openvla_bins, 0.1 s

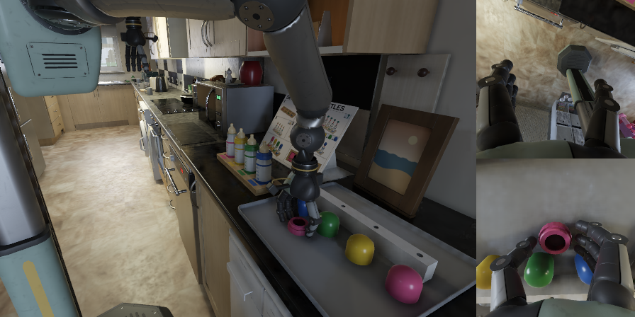R 157 167 646, 0 93 36, -41 -33 85, 62, tips 0 -41 145, 23 39 146, 0 40 146, -23 39 147. L -410 -376 1036, 0 93 37, 63 29 -72, 126, tips 0 76 145, 23 -74 147, 0 -74 147, -23 -74 147. Base. Camera 1331, 0 -93 -37

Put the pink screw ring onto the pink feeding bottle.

128 128 128 128 128 128 107 128 129 128 128 127 128 128 127 128 128 127 128 128 128 128 128 128 128 255 128 128 128 128 128 128 128 128 128 128 128 128 128 128 128
